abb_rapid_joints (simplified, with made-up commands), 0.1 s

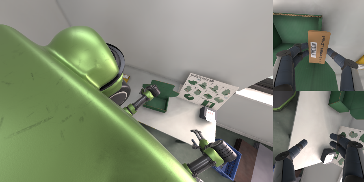R joints 7 -10 118 -4 -110 -64, 428 -199 187, 33 48 -82, 47 67 58, 60, tips 0 -39 145, 12 38 147, -12 38 146. L joints 1 -14 112 -38 -107 -63, 381 298 138, 21 6 -98, -53 85 -6, 45, tips 0 30 145, 12 -33 146, -12 -32 147. Torso joints 778. Base. Head 52 62. Camera 71 51 964, 29 37 -88, 79 -61 0
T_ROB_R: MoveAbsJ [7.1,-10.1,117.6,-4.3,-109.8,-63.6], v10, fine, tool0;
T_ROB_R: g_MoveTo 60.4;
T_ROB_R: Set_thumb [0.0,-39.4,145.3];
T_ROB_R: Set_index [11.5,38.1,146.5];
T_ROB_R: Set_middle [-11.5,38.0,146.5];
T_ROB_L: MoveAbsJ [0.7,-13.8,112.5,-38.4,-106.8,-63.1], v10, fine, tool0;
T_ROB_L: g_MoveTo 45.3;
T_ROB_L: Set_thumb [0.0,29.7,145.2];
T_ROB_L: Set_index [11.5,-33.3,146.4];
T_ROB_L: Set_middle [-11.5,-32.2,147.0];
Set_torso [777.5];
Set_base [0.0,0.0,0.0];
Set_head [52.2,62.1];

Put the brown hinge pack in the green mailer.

T_ROB_R: g_MoveTo 60.1;
T_ROB_R: Set_thumb [0.0,-39.8,145.4];
T_ROB_R: Set_index [11.5,37.8,146.5];
T_ROB_R: Set_middle [-11.5,38.1,146.2];
T_ROB_L: MoveAbsJ [-9.3,-8.3,106.9,-35.6,-110.0,-54.9], v400, fine, tool0;
T_ROB_L: g_MoveTo 30.3;
T_ROB_L: Set_thumb [0.0,21.4,144.0];
T_ROB_L: Set_index [11.5,-29.3,146.0];
T_ROB_L: Set_middle [-11.5,-21.3,144.9];
